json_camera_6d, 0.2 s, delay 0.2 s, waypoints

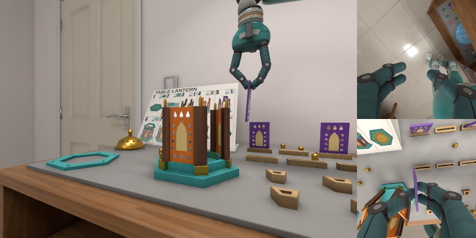R 189 -94 412, 2 100 5, 88 0 -47, 0, tips 0 -8 144, 12 6 146, -12 6 146. L -389 -112 -17, 0 100 0, 91 0 42, 35, tips 0 27 145, 12 -25 146, -12 -25 146. Base. Head -25 0. Camera 122, 0 -100 0
{"right": {"position": [0.189, -0.094, 0.412], "rotation": [0.473, -0.051, 0.879, 0.881, 0.001, -0.474], "gripper": 0.000, "thumb": [0.000, -0.008, 0.144], "index": [0.012, 0.006, 0.146], "middle": [-0.012, 0.006, 0.146]}, "left": {"position": [-0.389, -0.112, -0.017], "rotation": [-0.417, 0.001, 0.909, 0.909, 0.001, 0.417], "gripper": 0.035, "thumb": [0.000, 0.027, 0.145], "index": [0.012, -0.025, 0.146], "middle": [-0.012, -0.025, 0.146]}, "base": [0.000, 0.000, 0.000], "head": [-0.430, 0.000]}

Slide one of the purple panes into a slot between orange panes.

{"right": {"position": [0.147, -0.118, 0.416], "rotation": [-0.039, -0.048, 0.998, 0.999, -0.022, 0.038], "gripper": 0.000, "thumb": [0.000, 0.015, 0.130], "index": [0.012, -0.011, 0.137], "middle": [-0.012, -0.011, 0.137]}, "left": {"position": [-0.389, -0.113, -0.017], "rotation": [-0.417, 0.000, 0.909, 0.909, 0.000, 0.417], "gripper": 0.036, "thumb": [0.000, 0.027, 0.145], "index": [0.012, -0.026, 0.146], "middle": [-0.012, -0.026, 0.146]}, "base": [0.000, 0.000, 0.000], "head": [-0.429, 0.000]}
